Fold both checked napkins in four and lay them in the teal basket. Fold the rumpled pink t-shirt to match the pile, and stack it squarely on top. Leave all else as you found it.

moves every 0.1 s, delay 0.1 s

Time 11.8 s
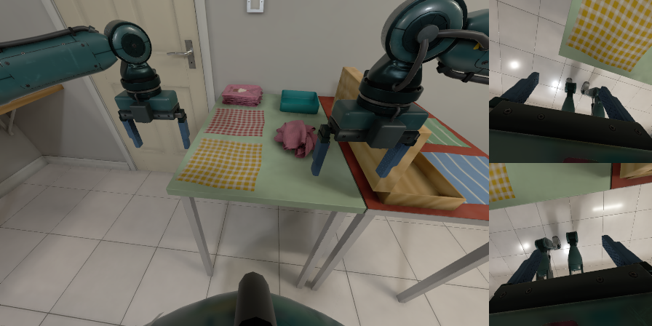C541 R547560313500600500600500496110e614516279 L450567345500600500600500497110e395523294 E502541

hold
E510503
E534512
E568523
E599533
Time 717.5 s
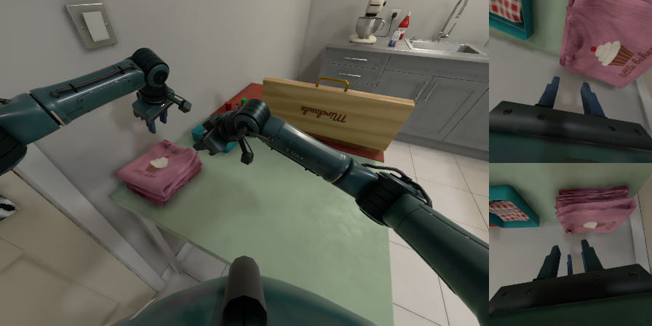C543 R466581359434561544457518412039e567572303 L431581380469589533457517412040e404539300 E500543

hold
R505500496500500501505 L490504490498500501496
R510501493500500501509 L479508479497500503500
R513501491 L474509475496499503497
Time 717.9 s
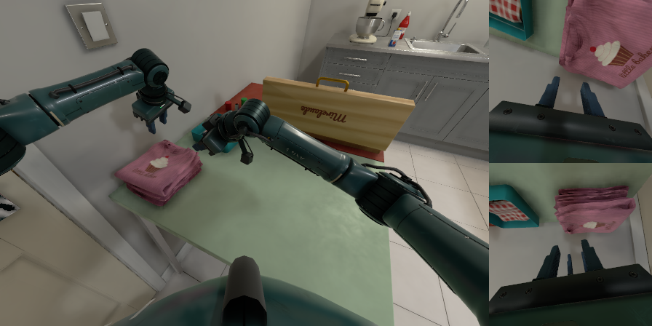C543 R466581358434560544457517412044e568572302 L430581378469589532456516412036e403539299 E500543

R513501491501500500504 L477509476496500503494
R513502492 L480511479496500503496
R513502491500500501504 L481512480496500503495
R512501491 L482513482496500503500
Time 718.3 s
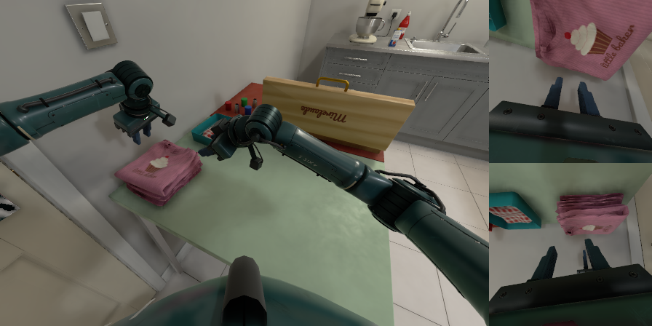C543 R472581354433560545456518412052e574574300 L420586368465589527456510411029e394541293 E500543

R512501491500499501504 L484513483496500503497
R512501491 L486514485496499503500
R513501491501500500504 L488514486496499503500
R513501491 L489515487
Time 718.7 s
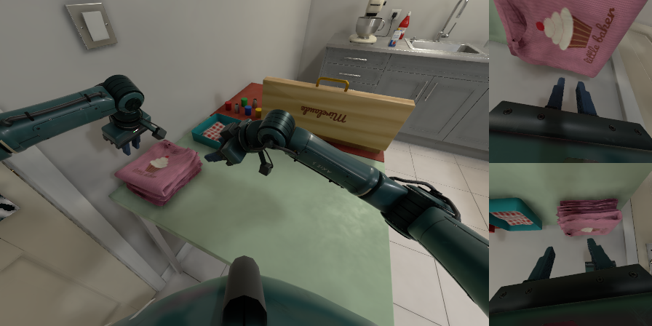C543 R477582350432559544457517411060e580576297 L413591361461589522456503410022e389543288 E500543

R513501492500500501504 L490516488
R512501491 L492518491e492504491
R512501491500500501504 L494518494e494502493
R513501491501500500500 L496516497
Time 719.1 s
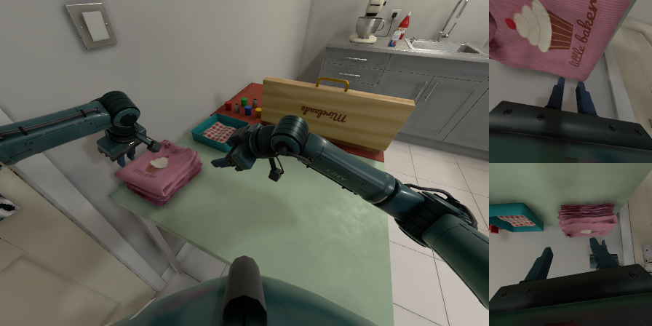C543 R482582347432558545456517412068e586577294 L409598356459589520456500410022e386545285 E500543

R513501491501499500504 L498515499
R512502491 L499515500
R512502492500500501504 L500514500
R512501491 L499513500
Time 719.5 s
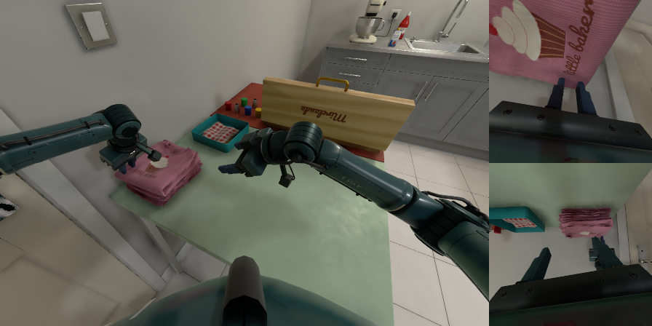C543 R488583343431557545457518412076e592578291 L408605355459589520456500410022e385547284 E500543

R512501491 L499512500
R507500495 L499508500
hold
R499501501
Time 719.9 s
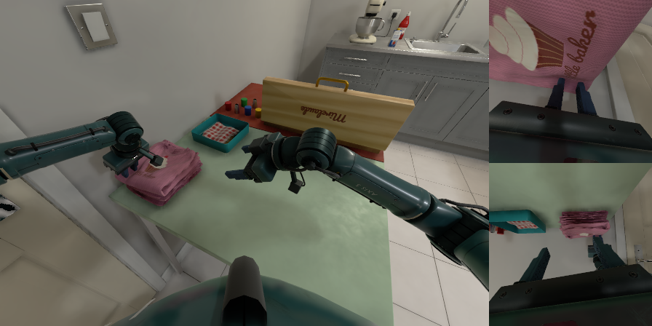C543 R492583340431556545456517412080e596578288 L407608355459589521456501410022e385548284 E500543

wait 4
R499501501
hold
hold
hold
L500495500
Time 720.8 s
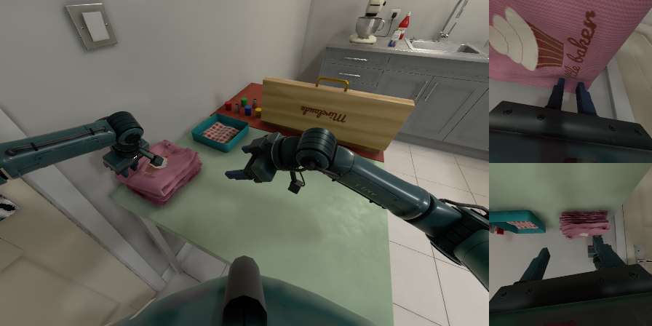C543 R492583340431556545457517412080e596578288 L407608355459589521456501410022e385548284 E500543

L500484499
R500500501 L500479499
L501479499
L503484499
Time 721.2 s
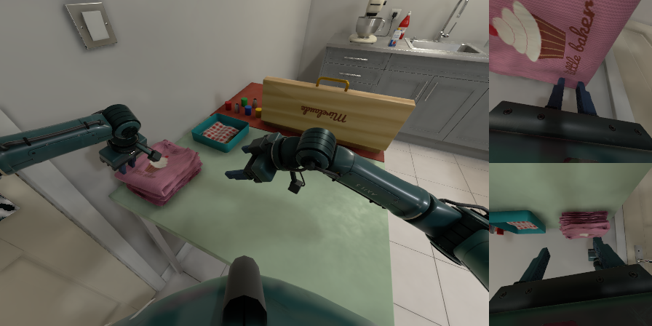C543 R492583340431557545457517412080e596578287 L408603355459589520456500410022e385546284 E500543

L504490499
L508495496
L514498493
L520500490
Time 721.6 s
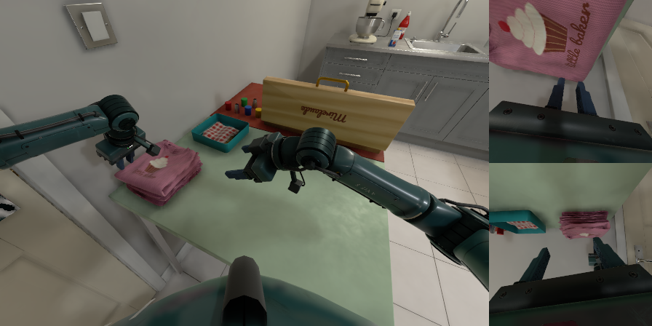C543 R492583340431557545457517412080e596578287 L410598354459589520456500410022e385545284 E500543

L522501488
L520501489
L516502492
L510506495
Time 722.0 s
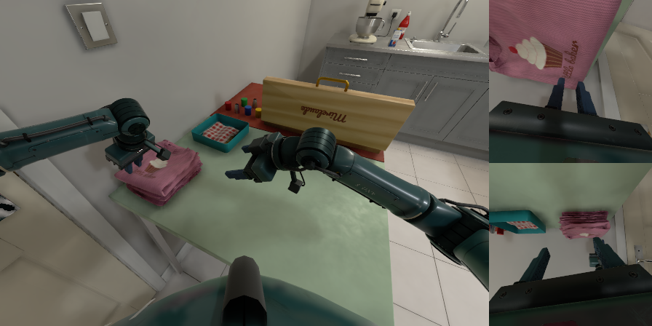C543 R492583340431557545457517412080e596578287 L418598349459589520456500410022e386546285 E500543

L503511498
L501517499
L500521500e502505501
L501519500
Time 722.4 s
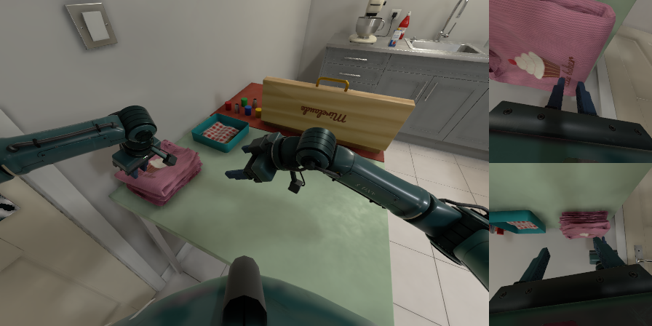C543 R492583340431557545457517412080e596578287 L421603348459589520456500410022e387548286 E500543

L500514500
L500507500
L500502500
L500497500
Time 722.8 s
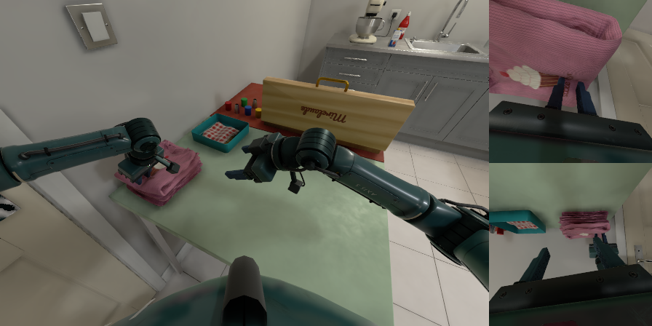C543 R492583340431557545457517412080e596578287 L421608348459589520456500410022e388549286 E500543

L501491500
L501483499
L502478499
L502480499
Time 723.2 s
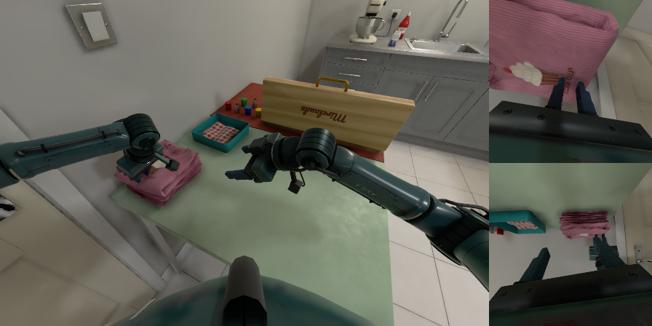C543 R492583340431557545457517412080e596578287 L421605348459589520456500410022e388548286 E500543

L504486499
L509492497
L516497494
L523500490
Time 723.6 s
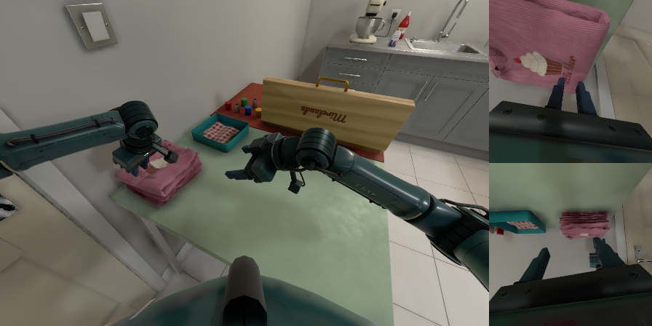C543 R492583340431557545457517412080e596578287 L423598347459589520456500410022e388546287 E500543

L526501488
L525501489
L519502491
L510506495
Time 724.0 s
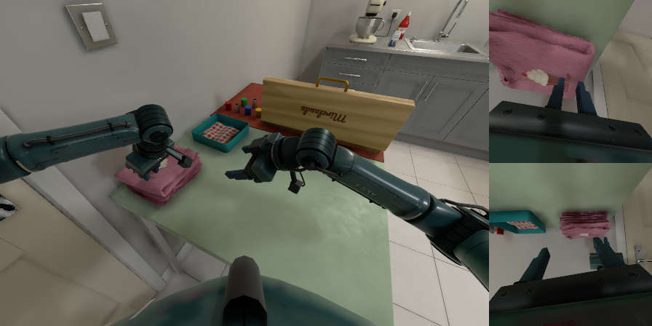C543 R492583340431557545457517412080e596578287 L433598343459589520456500410022e392547291 E500543

L504511498
L501517500
L501520500e501505500
L500517500
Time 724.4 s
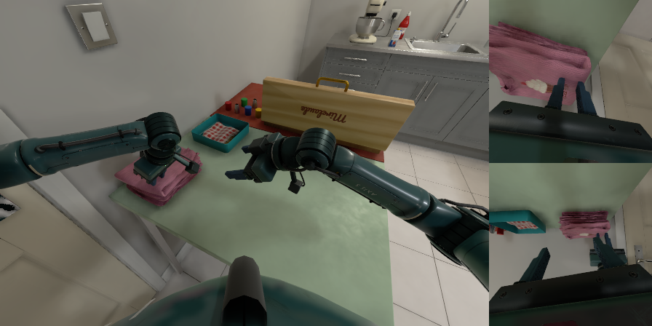C543 R492583340431557545457517412080e596578287 L436603341459589520456500410022e394549292 E500543

L500513500
hold
L500503500
L500502500
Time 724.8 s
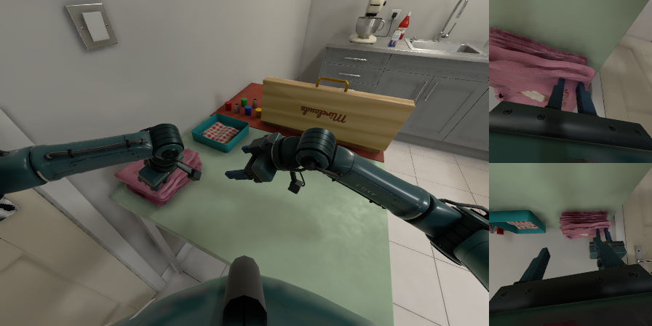C543 R492583340431557545457517412080e596578287 L436608341459589520456500410022e394551292 E500543

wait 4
L500495499
L501488499
L502484500
L502482500
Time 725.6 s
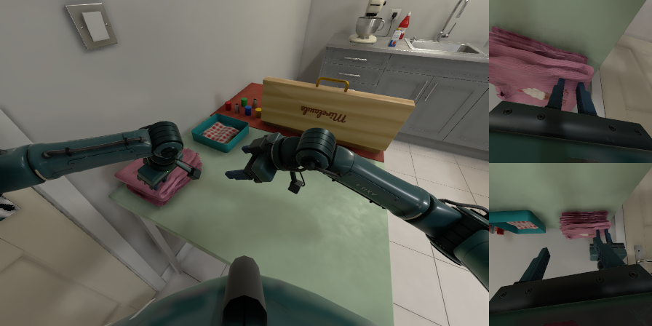C543 R492583340431557545457517412080e596578287 L436606341459589520456500410022e394550292 E500543

L502481500
L502481499500500500511
L504480499501500499500e500485502
L505479500503500499520e498480501
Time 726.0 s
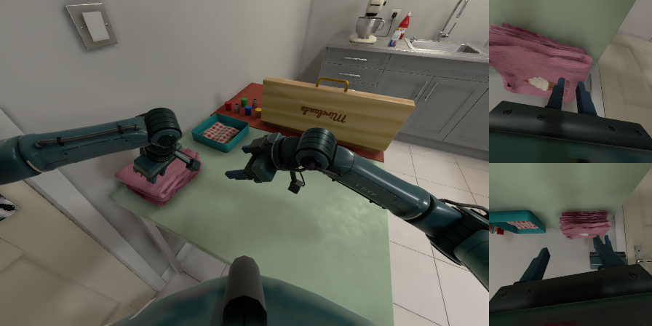C543 R492583340431557545457517412080e596578287 L437598341459589520456500410026e394547292 E500543

L506478500503500499500e499483501
L508478500503500498515e501483502
Re499500500 L510477501503500498500e503479502
L511477501504500498514e505478503
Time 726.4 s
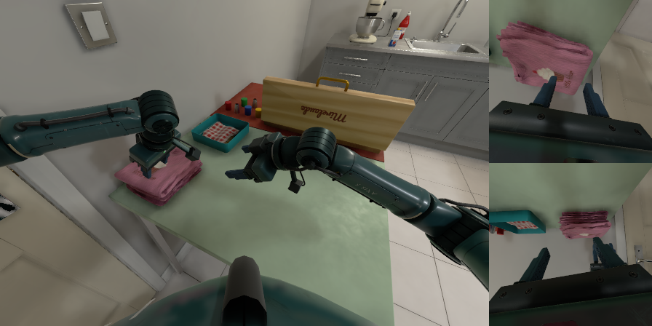C543 R492583340431557545457517412080e596578287 L440589341461589524456505410054e394539293 E500543

L513476501504500498500e506476503
L514476501503500498514e507476503
L515475502503500498500e509481504
L514476502503500499500e509481503
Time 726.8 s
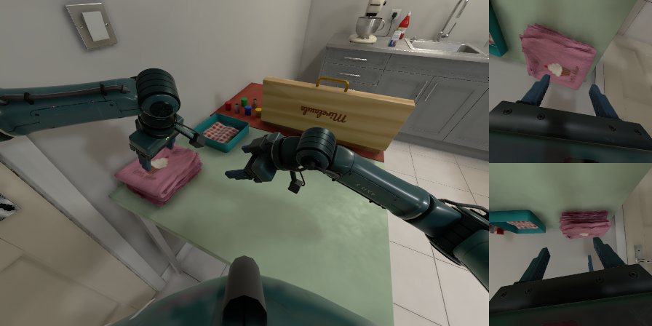C543 R492583340431557545457517412080e596578287 L445579341463589529457511411077e396529294 E500543

L509484501e507485502
L503494500
hold
hold
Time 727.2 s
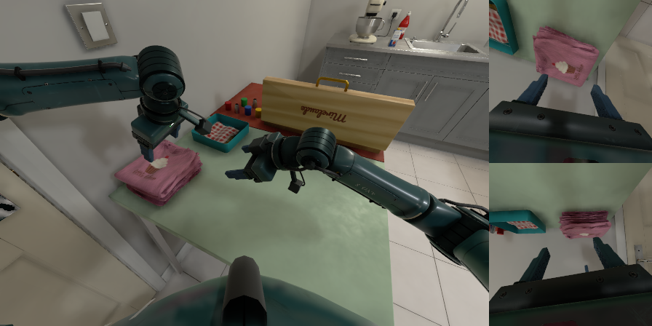C543 R492583340431556545457517412080e596578287 L449572342464588531457514411080e399524295 E500543

R510499494501500499504 L508500494501501498504
R519497488502500498508 L516500488502501497509
R523495485502500497500 L520500484502501496500
R523495486502500497505 L520500485502500496504e506495503
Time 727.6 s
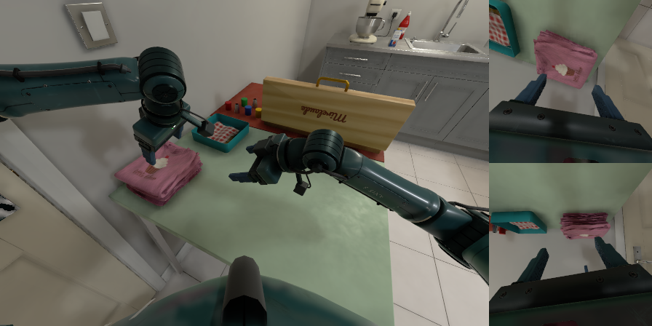C543 R496583338432557546457519412088e600577285 L452572339466588533456516411089e399524295 E500543

R523496487501500497500 L519501486502500496500e507494503
R523496486501500497504 L519500485502501496505e507496503
R523496486502501497500 L519500485502501497500
R523495486502501497504 L518499485502500497504
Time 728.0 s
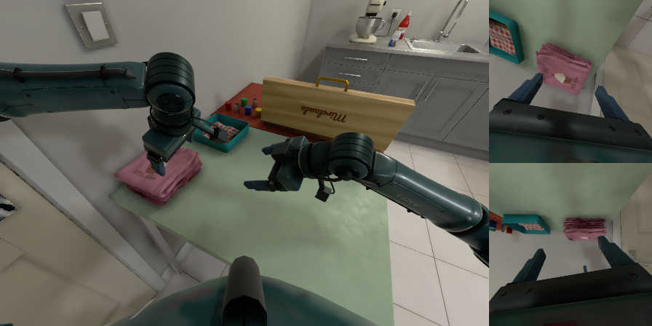C543 R506581332434559547457523412097e609574279 L460572333472589535457521412098e402522297 E500543

R523496487501500497500 L519500485501500496500
R523496487501500497504e522483481 L519500485502501496504
R522496486502500497500 L519500485502501496500
R522496486502500497505 L519500485502501496504
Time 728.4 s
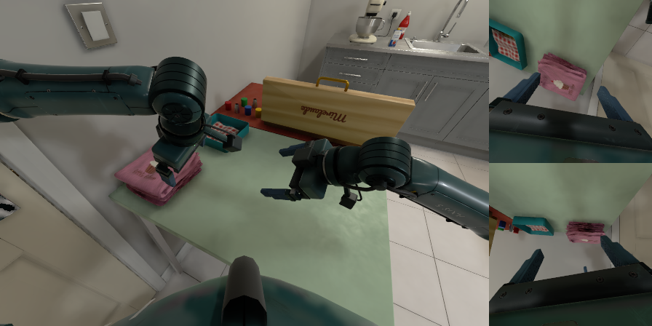C543 R516579326437560549457527413105e618568271 L468572326476589538457526413106e406522299 E500543

R522496487502500498500 L519500486501500496500e512491504
R521496487501500498500 L518500486501500497500e513483502
R514497492501500498500 L511500491501500498500
hold
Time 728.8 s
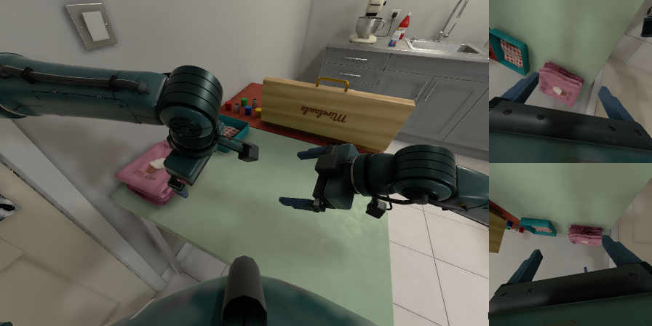C543 R526577321439561551458530414110e626561261 L476572320481589541458530414110e411518301 E500543

R499500500
L500500501
hold
hold
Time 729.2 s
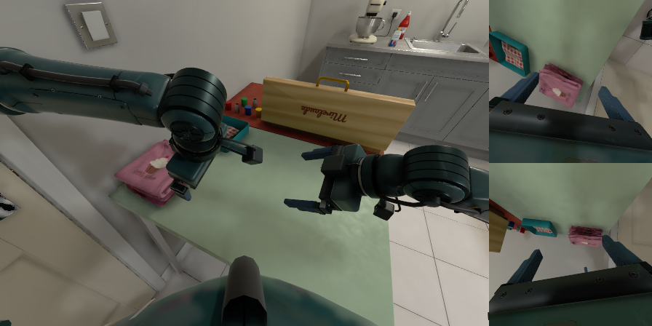C543 R527577320440561552458531415110e627559260 L477572320482589541459531414110e412517301 E500543

hold
hold
hold
hold
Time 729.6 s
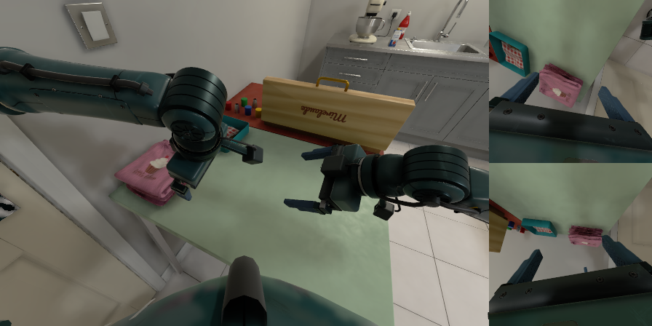C543 R527577320440561552458531415110e627559260 L477572320482589541459531414110e412517301 E500543

hold
hold
hold
hold
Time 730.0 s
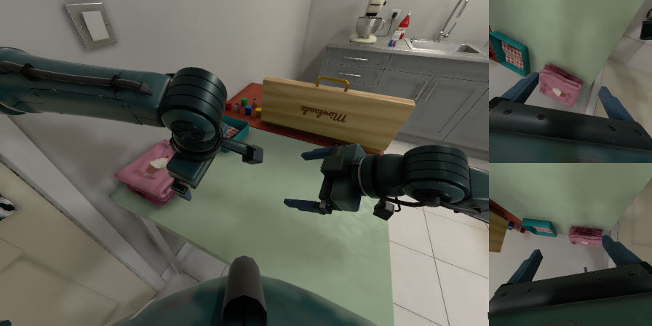C543 R527577320440561552458531415110e627559260 L477572320482589541459531414110e412517301 E500543

done
